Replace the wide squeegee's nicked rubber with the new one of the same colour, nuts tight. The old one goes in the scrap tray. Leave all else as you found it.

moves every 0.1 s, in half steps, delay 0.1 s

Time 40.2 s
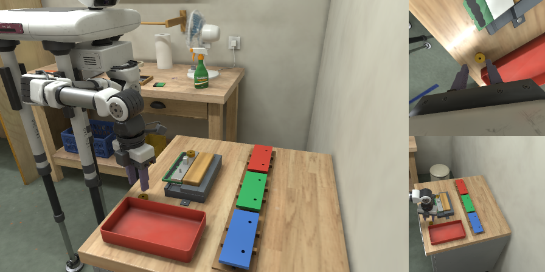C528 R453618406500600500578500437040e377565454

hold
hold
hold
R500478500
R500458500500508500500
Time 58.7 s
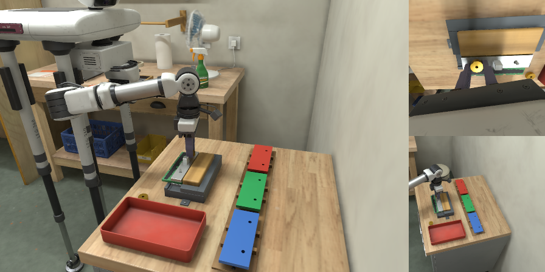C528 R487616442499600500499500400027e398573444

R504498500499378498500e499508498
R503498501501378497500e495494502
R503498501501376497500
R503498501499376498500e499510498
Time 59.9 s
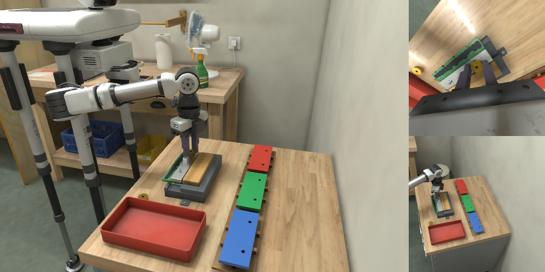C528 R487616442500600500558500581027e398573444

R502498499499424498500
hold
R502498499500494500500
hold
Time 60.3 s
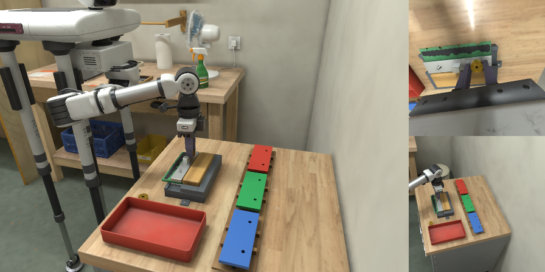C528 R487616442500600500518500598027e399577443

hold
R502498499499504498510
R502498499499514498507
R502498499500552500500
R500500500501592502500e496470506
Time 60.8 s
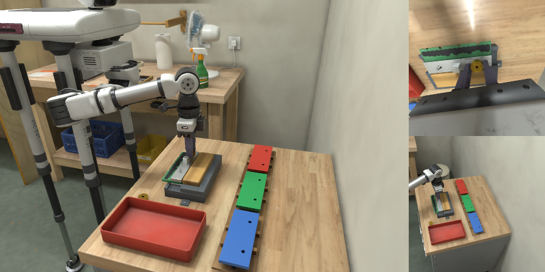C528 R487616442500600500521500598034e399577443

R497500499500616500500
R497500499500622500500
R500500500500622500500
R500502500501622502500
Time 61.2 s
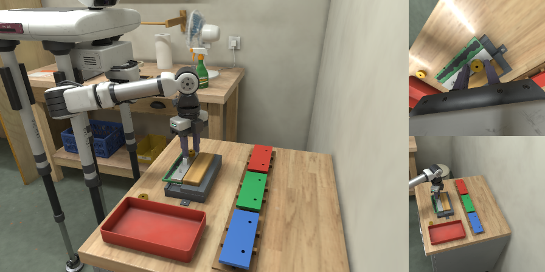C528 R487616442500600500579500561034e398571445

R500500500500622500500
R500500500500622500500
R500500500500622500500
R500500500502622499500
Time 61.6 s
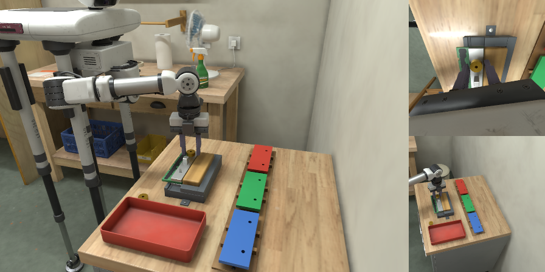C528 R487616442500600499598500481034e397565447

R500500500500622500500e500488504
R500500500500622500500
R500500500500622500500e500500500
R500500500500622500500e499504498
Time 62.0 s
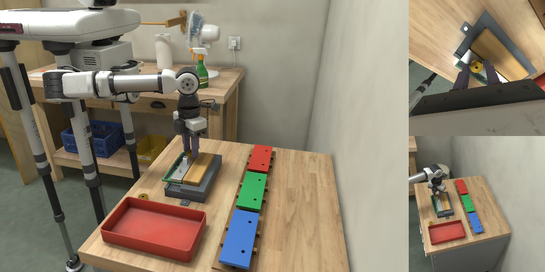C528 R487616442500600500551500414034e397561448

R501502502500622500500
R500500500501620502500e501506497
R500498500501622502500
R500502500502622499500e499506498
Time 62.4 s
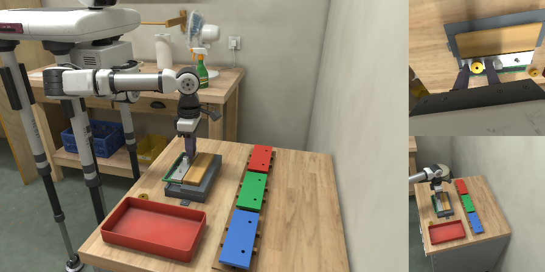C528 R487616442500600499470499405034e397560448

R500500500500622500500e498498501
R498502501500622500500e500502500
R500500500501622502500e502504499
R500500500501622502500e501496502
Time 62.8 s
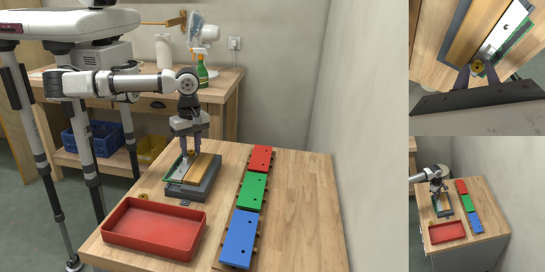C528 R487616442500600500409500459034e397560448

R500500500501622502500e501506497
R500498500500622500500e500498500
R500500500500622500500e500500500
R500500500500614500487e500500500
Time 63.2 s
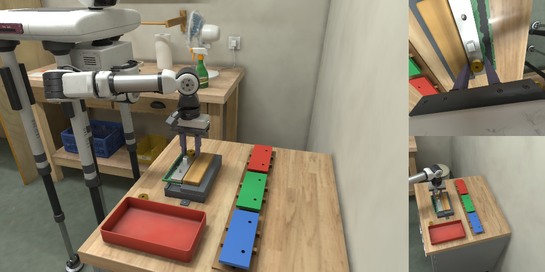C528 R487616442500600501409500541034e397561448

R500502500501572502500
R500500500500520500500
R500500500500456500500
R500500500500408500500
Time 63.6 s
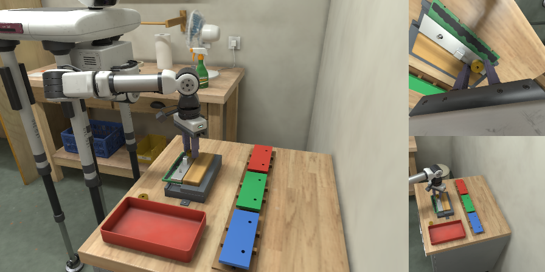C528 R487616442500600500441500581033e397561448

R502500499500382500500e507540486
R502500499499378498500
R501500497499378498493
R501500497499378498504
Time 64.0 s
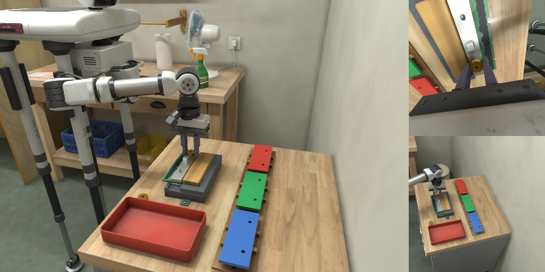C528 R487616442499600500403499523027e398567446

R501500497499378498500
R502500499499378498500e501512497
R504500498499378498500e500500500
R504500498499376498500
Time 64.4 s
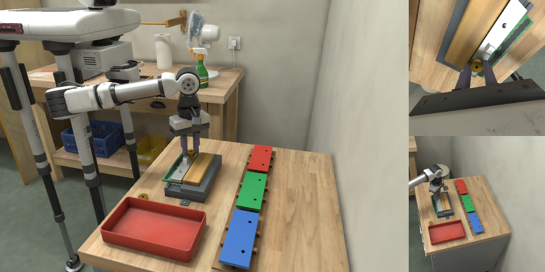C528 R487616442499600500418499443027e398572444

R504500498501376497500e497504499
R504500498501378497500e496494502
R502498499501378497500
R502498499499378498500e499508498
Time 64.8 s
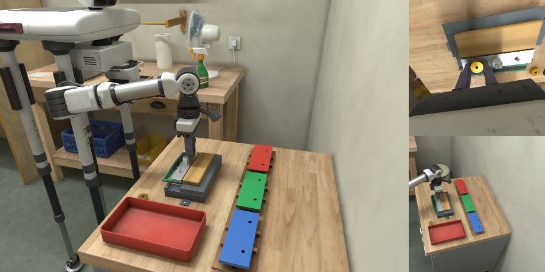C528 R487616442499600500488500401027e398572444

R502498499499378498500e501494502
R500498500499378498500
R500498500499378498500
R500498500500378500500e498496501
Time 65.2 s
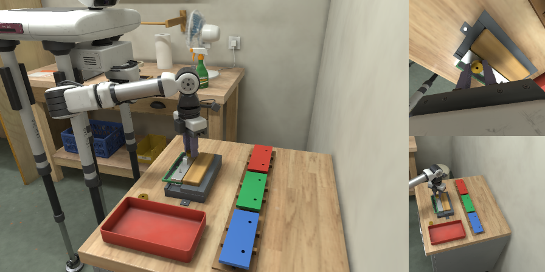C528 R487616442500600500566500425025e398572444

R502498499500378500500e499488503
R502498499499378498500
R502500499499378498500e498498501
R502498499499378498500e496494502
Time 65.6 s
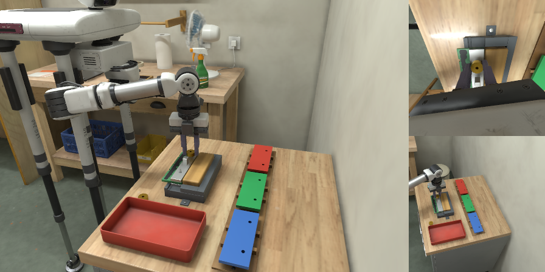C528 R487616442500600500600500500025e398573444

R504498498499378498500
R504498498499378498500
R504498500499378498500
R504498500501386497500
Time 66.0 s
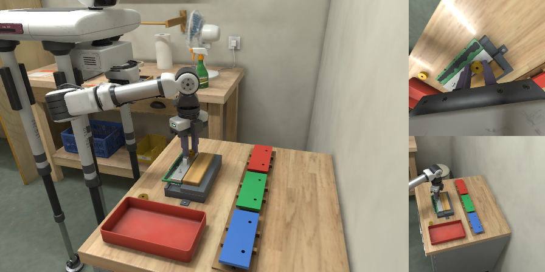C528 R486616442499600500567500574025e399575444

R504498500501424497500
hold
hold
R504500500501500497500
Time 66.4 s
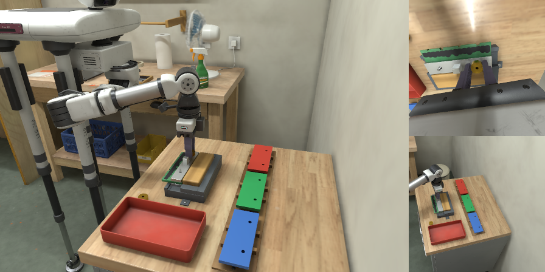C528 R486616442499600500519500598025e399578443

hold
hold
R500500500500500500500
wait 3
R504500500500504500510
R505498502499512498509e501488502
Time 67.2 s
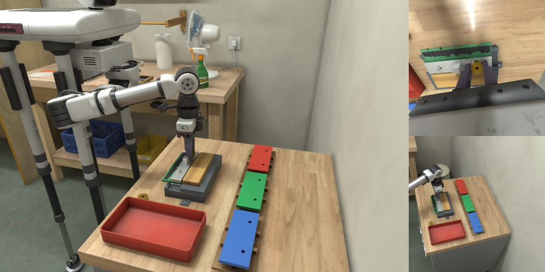C528 R486616442499600500518500598025e399578443

R505498502501548497500e493456510
R505498502501586497500
R502500499500608500500
R500500500500612500500
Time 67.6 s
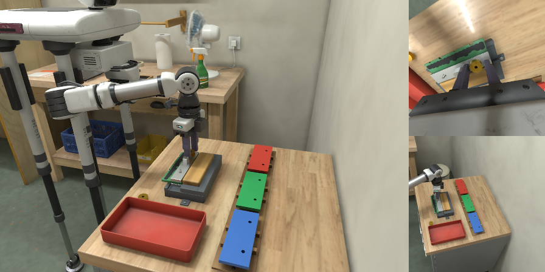C528 R487616442500600500555500584034e398572444

R499500498500614500500
R500500500500614500500
R500500500501612502500e501478506
R500500500501612502500
